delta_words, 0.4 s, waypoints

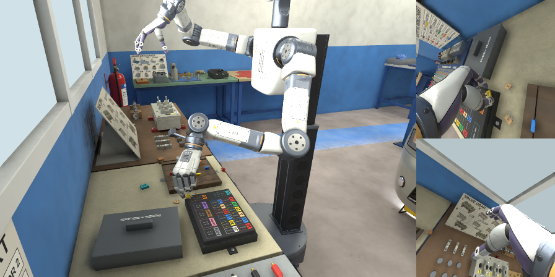R -240 90 1171, 0 100 0, -98 0 -19, 96, tips 15 -12 123, 21 106 124, 4 106 125, -13 107 122, -28 104 102. L -73 492 713, 13 99 -6, 48 0 88, 14, tips 15 -26 125, 15 -67 126, 7 -44 74, -10 -41 66, -22 -39 59. Base. Camera 1352, 0 39 92, 100 0 0

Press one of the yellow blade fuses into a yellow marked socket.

R left 1 down 1 tipaway 0t500500500 L left 2 down 6 away 2 tipnear 14 cw 1 tipright 26 open 1t500501499i500499500r500500500l500500500 B500500500
